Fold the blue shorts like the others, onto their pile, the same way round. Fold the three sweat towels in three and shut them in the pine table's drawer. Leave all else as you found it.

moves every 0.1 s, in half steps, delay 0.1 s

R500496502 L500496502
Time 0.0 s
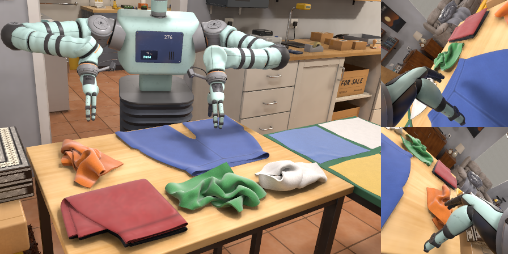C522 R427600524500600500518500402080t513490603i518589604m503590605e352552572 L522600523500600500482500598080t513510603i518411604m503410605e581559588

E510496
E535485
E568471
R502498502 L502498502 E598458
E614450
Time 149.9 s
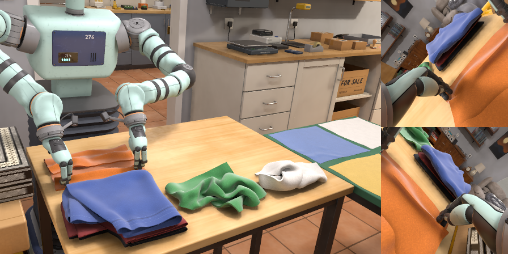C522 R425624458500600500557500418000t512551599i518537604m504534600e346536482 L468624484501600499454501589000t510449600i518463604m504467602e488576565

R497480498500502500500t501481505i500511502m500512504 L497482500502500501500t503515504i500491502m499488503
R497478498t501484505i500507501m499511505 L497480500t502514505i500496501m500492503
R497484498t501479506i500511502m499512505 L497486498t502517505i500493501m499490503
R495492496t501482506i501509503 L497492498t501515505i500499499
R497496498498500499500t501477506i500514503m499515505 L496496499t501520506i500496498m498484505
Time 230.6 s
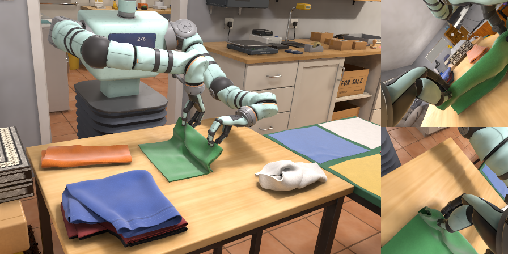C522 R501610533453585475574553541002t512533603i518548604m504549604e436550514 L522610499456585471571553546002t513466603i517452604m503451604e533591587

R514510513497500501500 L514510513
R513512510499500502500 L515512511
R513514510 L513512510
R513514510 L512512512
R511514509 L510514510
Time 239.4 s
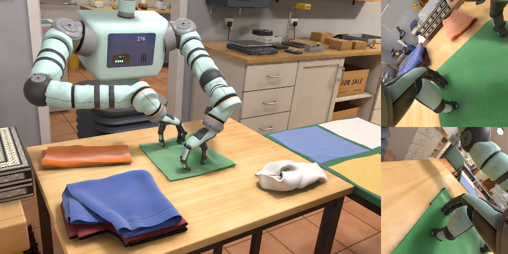C522 R489624528506600503588493546043t512511604i518567605m503567605e395578506 L509624491505600503582494557043t512489604i518433605m503433605e522581574

Rt500501500
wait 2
R501502503t501503500i500498500m500499500 Lt500497500i500501500m500501500
R502502504t501509499i500494499m500497499 L503500506t501491499i500505500m500503500
Rt501516498i500490499m500495499 Lt501485498i500510499m500505499
R502500504t501517497i500489498m500494499 L504500505t501484497i500511498m500506499
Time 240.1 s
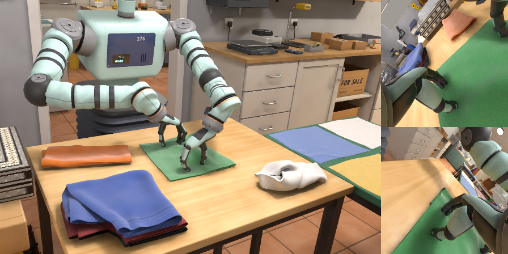C522 R490624528506600503588493546040t513513604i518566605m503566605e396578506 L509624492506600504582493557039t513486604i517434605m503434605e522581574

R502500504t501513498i500491499m500494500 L504500505t501487497i500510498m500506499
R502500504t501509498i500492499m500494500 L504500505t501491498i500508499m500506500
R502500504i500494499m500495500 L503498506t500495499m500505500
R502500504t500504500i500494500m500495500 L503498506t500496500i500504500m500504500
R502500504500500500500t500501500i500497500 Lt500499500m500503500
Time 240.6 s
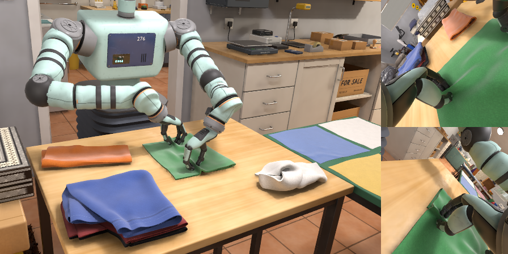C522 R491624529506600503588493546011t514532601i518554604m503557604e396578506 L510624492506600504582493557010t514468601i517448603m503443604e522582574

Ri500497500m500497500 L502498504t500500501
R501500503t499500501 L504496505t499502501
R502500504 Lt499501501m500501501
R502500504t500503500i500497500m500498501 L501498505t500499500i500502500m500502500
R502500504t500505498i500496499m500497500 L501498505t500497499i500503500m500503500
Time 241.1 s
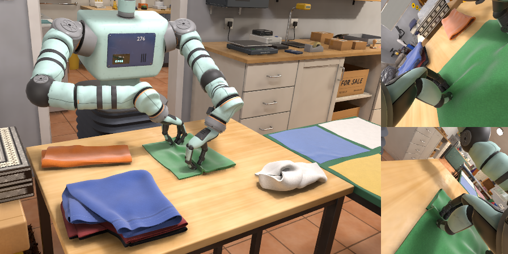C522 R491624529506600504588493546007t513532602i518550604m503553603e397578506 L510624493506600504582493557007t514468602i517449603m503446604e523582574

R502500504t501507498i499495499m500497500 L503498506t501493498i500505499m500504499
R502500504t501508498i499495499m500497500 Lt501493498i500505499
R502500504t501509497i499494498 L504498505t500492498i500506499m500503500
R502500504t501510497i500493498m500497500 Li500506498
Rm500497499 L502498504t500491497i500507498m500503500
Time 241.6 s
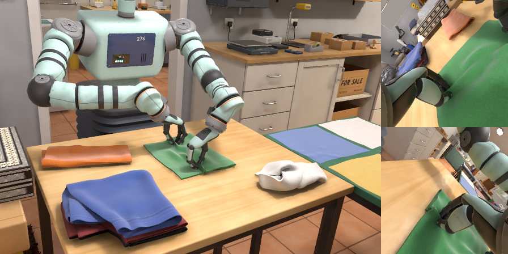C522 R492624530506600503588493546004t513533603i517549604m503550604e398578506 L511624493506600504582493557003t514466602i518451604m503450604e523582575

R502500504m500497499 L504498505m500504499
Rt501511496i500492497m500497499 Li499508498
R504502505 L503498506t500490496
L503498506i499508497
R502500504m501497499 Li500508497m500504499
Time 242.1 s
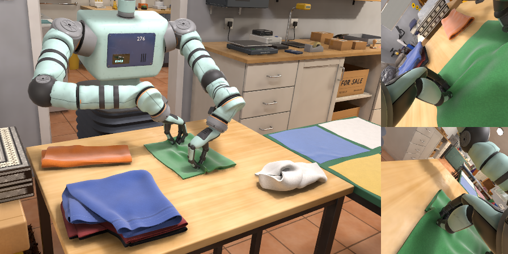C522 R493624530506600503588493546003t513533603i518548604m503549604e399578506 L512624493506600504582493557002t514466603i517452605m503452604e524582575

L502498504t501489496
hold
Rm500497499 Li499509497
hold
Lt500488496
R501494503501500498500 L500492504
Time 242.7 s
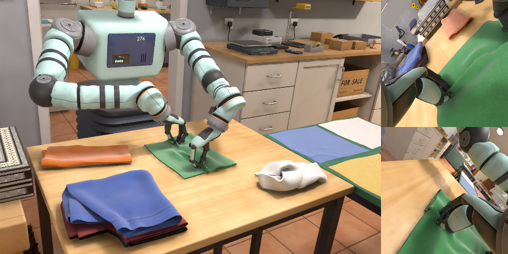C522 R493624530506600503588493546003t514533603i518548604m504548604e399578506 L512624494506600504582493557001t514467603i517452605m503453604e524583575

R501486503 L501484503501500498500
R502478504502500497500 L501476503502500497500i500510496m501504498
R502470504501500494500 L500468504503500495500t501488495
R500468504501500494500 L499468506503500495500
R500470504503500495500 L501468505503500495500
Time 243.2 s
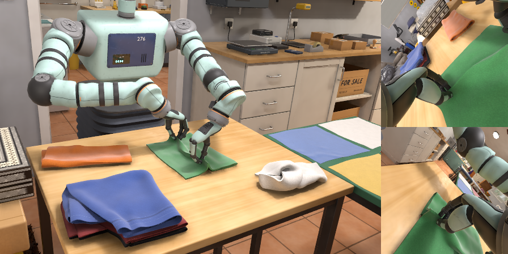C522 R494619531510599505588489546002t513533603i518548604m504548604e398577506 L513619494509599506582489557001t514466603i518452605m504453604e525581575

R504472505503500495500 L504470505503500495500
R506472506504500493500 L503472506504500493500
R508472507505500491500 L507472508507500492500
R509472508505500491500 L508470509507500492500
R511472509505500491500 L510472510505500491500
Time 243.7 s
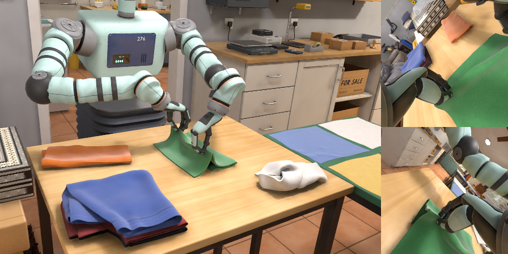C522 R495612532516598509587482545002t513534603i518548604m504548604e397576505 L514612495515598510581482556001t514466603i518452605m504453604e526577573

R515474511504500489500 L514472513506500490500
R516476512504500489500 L516476512508500491500
R515478514506500490500 L518478513508500491500
R515484514505500491500i499491497m500496499 L517482515505500491500
R518486513503500490500 L517486515505500491500
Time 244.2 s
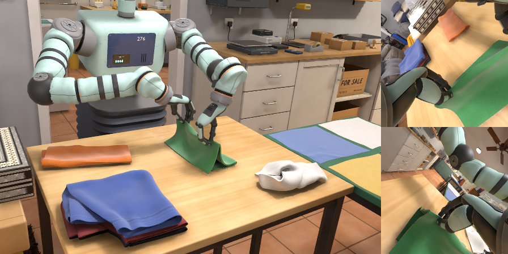C522 R500606534525596513585472544002t513534603i518549604m504549604e398577506 L519606498524596516579472555001t514466603i518452605m504453604e527572572

R518488513503500490500 L519488516507500492500
R520490514505500491500t501511496 L519488516504500493500
R520492514504500493500 L519490516504500493500
R520492517504500493500m500496498 L520490517506500494500
R522492518502500492500 L522492518506500494500
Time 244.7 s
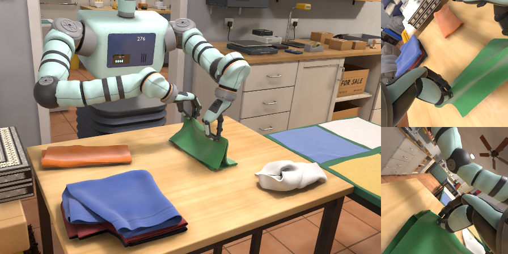C522 R505604538532593517583464543002t513534603i518549605m504548605e401580507 L525604501530593521576464553001t514467603i518452605m504453604e530570573

R523494516502500492500 L522492518504500493500
R521494515504500493500 L520494517504500493500
R519494516504500493500 L520494514504500493500
R515496511t501511496 L516496512503500495500
R511496509500500496500 L510496510502500497500
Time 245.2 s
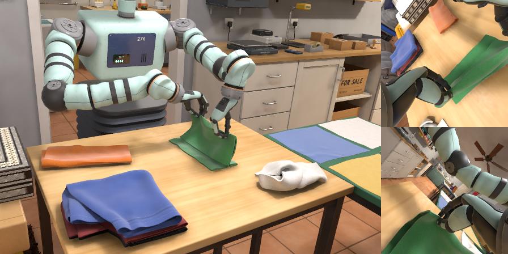C522 R512603541538590520580457542002t513534603i518549605m503548605e406583509 L531603505535590524574457552001t514467603i518452605m504453604e533569575

hold
L500496504m500504499
hold
hold
Ri499490496 Lt500487495
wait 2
R499494502 L498494503
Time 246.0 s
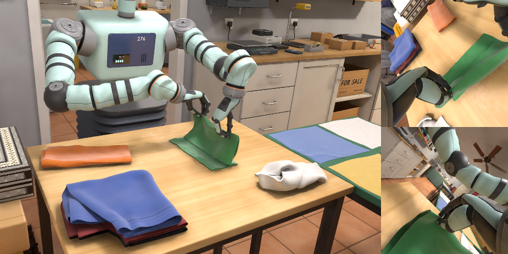C522 R513602542539590520579456542002t513534603i517549605m503548605e407583510 L532603506536590525574456551001t514467604i518452605m504454605e534569575

R501490503 L498490503501500498500
R500486504501500498500 L500484504
R498482503502500497500 L500480504501500498500
R499482502502500497500 L500482504502500497500
R501484503 L498484503
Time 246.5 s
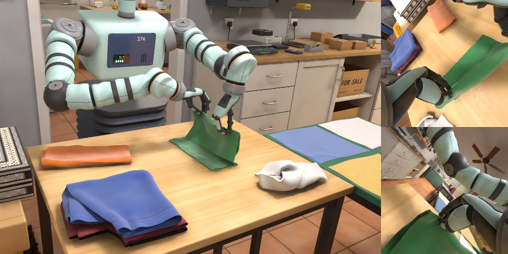C522 R513600542540589521579454541002t513534603i517549605m503548605e407583510 L532600506537589526573455551001t514467604i518452605m504454605e534568575

R501486503501500498500 L498486503501500498500
R501488503 L501488503
hold
R498496503
hold
hold
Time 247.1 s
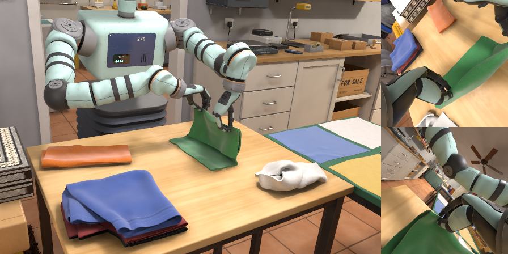C522 R513598542541588522578453541002t513534603i517549605m503548605e407582509 L532598506538589526573453551001t514467604i518452605m504454605e533566574

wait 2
R496502500 L498500503500496500500
R492508498 L496506502500492500500
R489508496 L493508500500490500500
R482506494 L491506499500492500500
R479504492 L486504496
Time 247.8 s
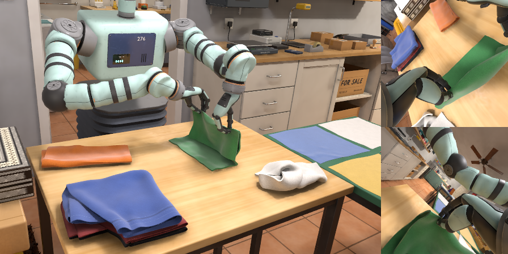C522 R512599541541588522578453541002t513534603i517549605m503548605e406583510 L532599506537588528570453554001t514467604i518452605m504454605e533567574

R480504491 L481502493
R478502490 L478500490
R477500489 L475500488
R477500489 L474502489
R480502491 L476502490
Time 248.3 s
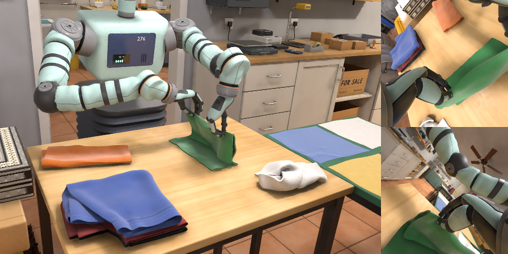C522 R506601538541588522578453541002t513534603i517549605m503548605e400584509 L527601502536588529569453555001t514467604i518452605m504454605e529566571

R480504491 L477502491
R479506492 L481504493
R482508492 L481508493
R482510492 L481508493498498499500
R482510492 L481510493
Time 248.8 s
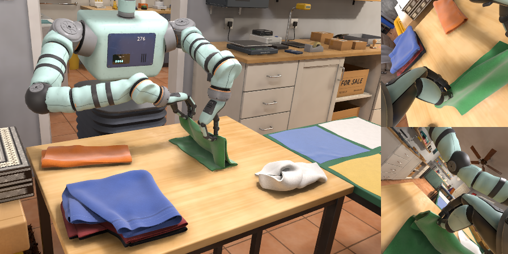C522 R501603535541588522578453541002t513534603i517549605m503548605e394585509 L521603499536588529569453555001t514467604i518452605m504454605e524565569

R483510493 L482510494
R483512493 L484512495
R485514494 L484512495
R485514494 L484512495
R484514495 L484514495499500502500
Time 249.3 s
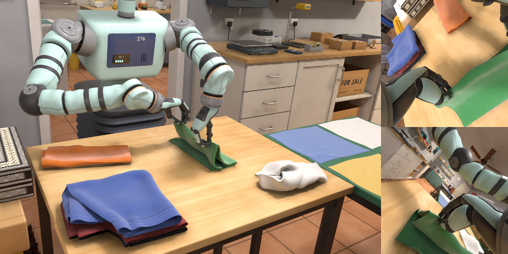C522 R496607532541588522578453541002t513534603i517549605m503548605e389587510 L517607496537588529568453556001t514467604i518452605m504454605e520565567

R487514495499500502500 L486514496
R487516495 L488514497
R489518496499500502500 L488516497497502501500
R489518496499500502500 L489516498
R490518497498500503500 L488518500498500503500
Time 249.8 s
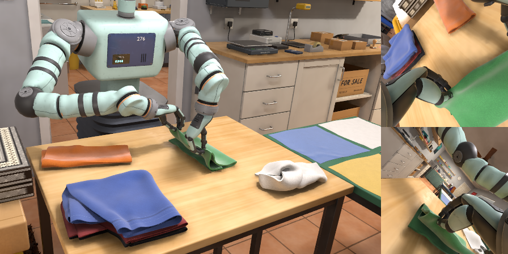C522 R493612530541589522579454541002t513534603i517549605m503548605e385589512 L513612494536589528569454556001t514467604i518452605m504454605e515565565

R492518498498500503500 L490518501498500503500
R492516498498500503500 L493516500496500502500
R493514500498500503500 L495514501496500502500
R497512501 L495510504
R497508501499500502500 L497506505499500502500
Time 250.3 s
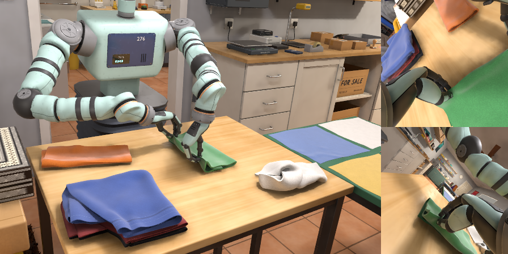C522 R490618529538590520580457542002t513534603i517549605m503548605e384591513 L510618492534590527570457557001t514467604i518452605m504454605e513567565

hold
hold
L499496506
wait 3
R502496504
L499496509
hold
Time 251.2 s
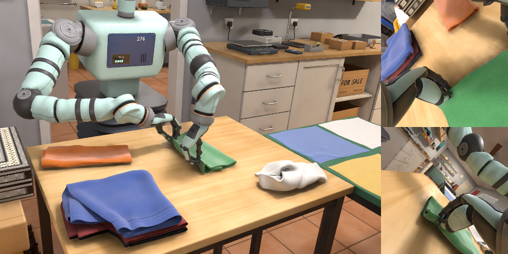C522 R490619528537591520580458542002t513534603i517549605m503548605e384591513 L510619492533591526570458557001t514467604i518452605m504453605e512567565

hold
hold
R501498503499500502500 L500496504499500502500t500489495i499509497
R501498503498500503500 L500496504498500503500t500490496i499508497
R499496502497500505500t501507498i500493498m500497499 L499496506495500504500t500493497i499506498m500501499
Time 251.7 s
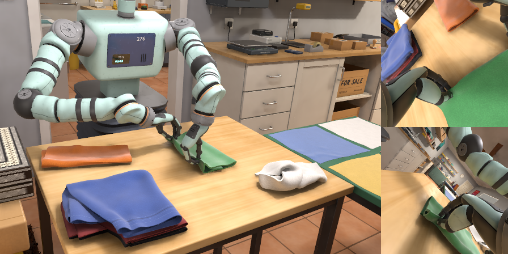C522 R490619528537591520581458542002t513534603i517549605m503548605e384591513 L510619492532591526571459557001t514467604i518453605m504454605e513568565

R499496502496500507500t500499500i501499499m500502500 L499496506494500506500t499500500i499500500m500498500
R499496502495500509500t500492501i501504500m500505500 L500496504493500508500t499507501i500495501m500494501
R499496502495500509500i500503500m500504500 L500496504493500508500t499506501
R497496501496500507500t500489501i500507501m500506500 L497496505496500507500t499510500i500492500m500492500
R497496501496500507500t500495501i500504501m500503501 L498494503496500507500t500503500i500498500m500498500
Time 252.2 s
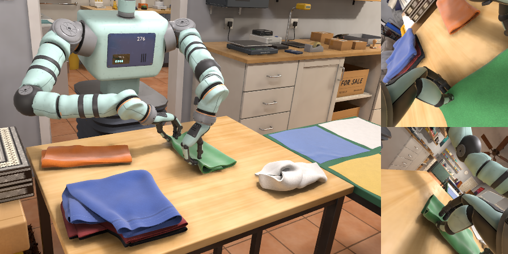C522 R489619528530594516583466544012t513527604i518552605m503552605e385588511 L509619492527594521573466559012t513472604i518448606m504448605e517571567

R498496503494500510500t500494500i500506500m500506500 L498494503492500509500t500506500i500494500m500494500
R499494502493500512500t500498500i500502500m500502500 L498494503491500511500t500502500i500498500m500498500
R499492502493500512500t500494500i500506500m500506500 L500494504491500511500t500507500i500493500m500493500
R499488502493500512500t500498500i500502500m500502500 L500490504491500511500t500502500i500498500m500498500
R499488502493500512500t500494500i500506500m500506500 L498488503491500511500t500507500i500493500m500494500
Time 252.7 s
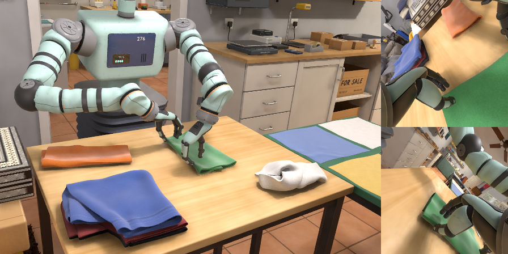C522 R488618528521597511586476545027t513520604i518559605m503559605e387583508 L509618492518597514576477561026t513480604i518441605m504441605e520575570

R499488502493500512500t500498500i500502500m500502500 L498488503492500509500t500502500i500498500m500498500
R499490502497500510500t500495500i500505500m500505500 L498490503493500508500t500506500i500495500m500495500
R499492502499500506500 L498492503494500506500
R499494502498500503500 L500494504
hold
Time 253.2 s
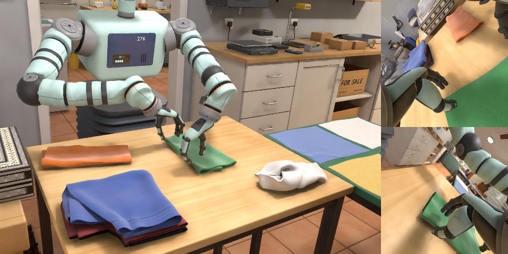C522 R488617527513599507588486546038t513514604i518565605m503565605e391578506 L508617491511599508577486562038t512486604i518435606m504435605e523578573

hold
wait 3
L499498502
hold
L499496502
hold
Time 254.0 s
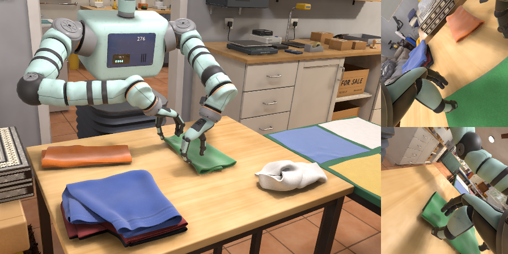C522 R488617527512599507588486546039t512514604i518565605m503565605e391577506 L508617491511599508577486562039t512487604i518435606m504435605e523578572

hold
R499484502498506503500t500499500 L502484508498494503500
R497472498496512507500i500501500m500501500 L503472511494488506500i500499500m500499500
R497462494496516511500 L506460513491484508500
R496454491495520513500t500499500 L511454518490480510500t500501500
R495456488495524513500 L512456519491478511500
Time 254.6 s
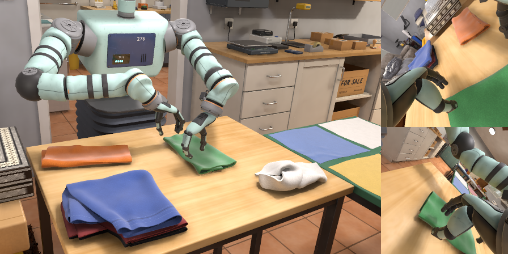C522 R487612526508600504592491539040t512513604i518566605m503566605e391572504 L509612492507600505572491569040t512487604i518434606m504434605e527580576

R495462485496524511500 L511464518492478509500
R494468483497524505500 L512470516494478506500
R491472479498526499500 L513472517495478504500
R490474478499526497500 L513474517496478502500
R491476476499528497500 L516474516497478501500
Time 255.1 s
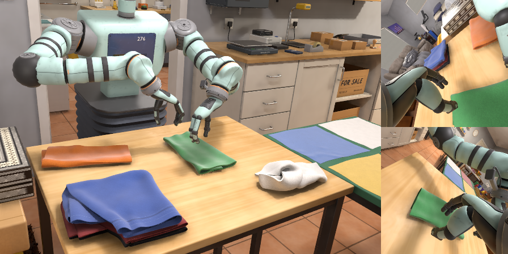C522 R486602521501600500599499517041t512513604i518566605m503566605e391562501 L512603496500600498556501583041t512488604i518434606m503434605e535584583

R492476474499528497500 L518476517497478501500
R494476471499526497500 L519478518499480502500
R493478468499526497500 L522478518499478502500
R491480467499528497500 L522478518497478501500
R491480464499528497500 L522480518497480501500
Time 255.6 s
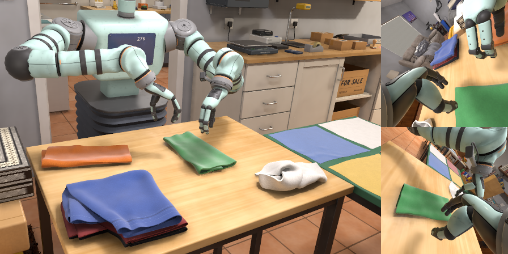C522 R484597513504600499600496491041t512513604i518566605m503566605e387558501 L517597501499600496538504593041t512488604i518434606m503434605e540585588

R492482463499526497500 L522482518497480501500
R491484460499526497500 L526484520497478501500
R492486458499528497500 L526486520497478501500
R494488455499528497500 L528488519497478501500
R492488454498526496500 L530490520497478501500
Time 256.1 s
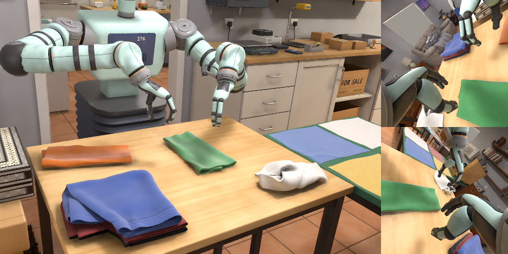C522 R482593501506600498594494465041t512513604i518566605m503566605e384555501 L524593505500600493518507598041t512488604i518434606m503434605e545585593

R491490456497524498500 L528490519499480502500
R493494461498522499500 L525492517499484502500
R495496469498518499500 L520496514498488499500
R497496477498512499500 L513498510498490499500
R497496489 L509496505
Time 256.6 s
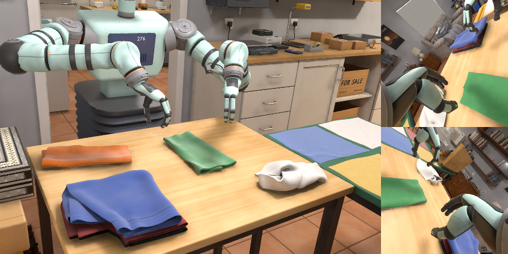C522 R480591489507600495584492446041t512513604i518566605m503566605e383554501 L531591509500600491501509600041t512488604i518434606m503434605e548585598

R498496499500502500500 L502496504
hold
hold
B500501500
B500507500
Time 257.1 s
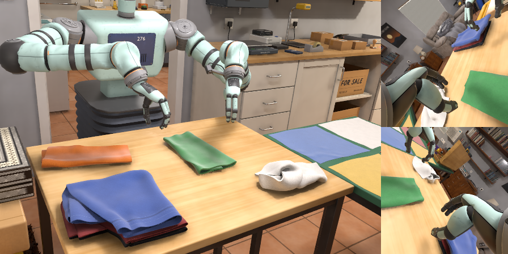C522 R480591488507600495582492444041t512513604i518566605m503566605e383553501 L532591510500600491498509600041t512488604i518434606m503434605e549585599

B500519500
B501533500
B501544501
B501553501
B501559500
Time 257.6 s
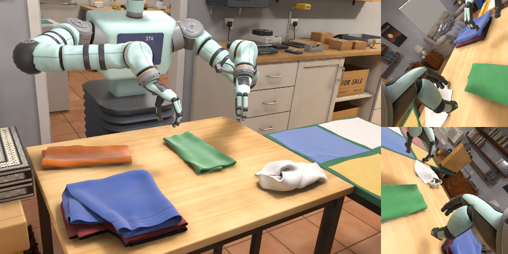C522 R491591494507600495582492444041t512513604i518566605m503566605e395553507 L543591516501600491498509600041t512488604i518434606m503434605e560586606

B501561500
B501560501
B501555501
B501547501
B500537501
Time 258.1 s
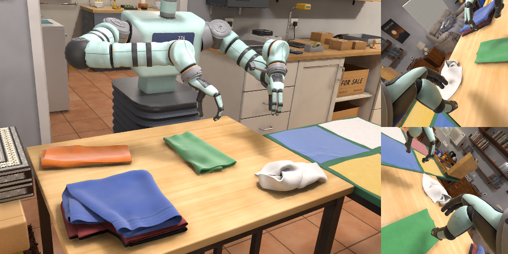C522 R520591511507600495582492444041t512513604i518566605m503566605e423553523 L572592533500600491498509600041t512488604i518434606m503434605e588585622

R492498498 B500525500
B500511500
hold
hold
hold
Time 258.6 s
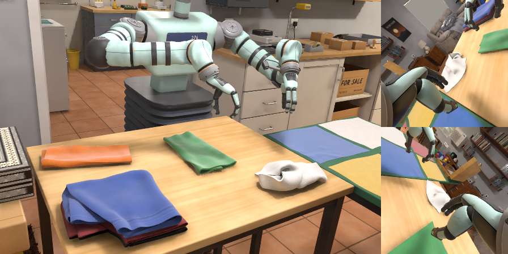C522 R530591516507600495583492444041t512513604i518566605m503566605e432553529 L582591538500600491498509600041t512488604i518434606m503434605e598585627

hold
hold
hold
hold
hold
